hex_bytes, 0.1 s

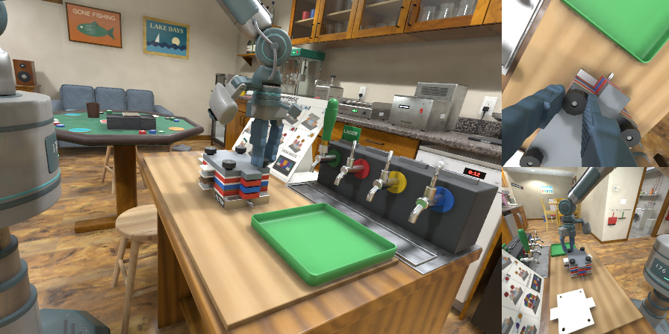R 37 177 610, -1 100 1, -68 0 -73, 28. Camera 295, 3 30 95, 99 -10 0

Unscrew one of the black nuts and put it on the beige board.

8208038008017F8612FFB
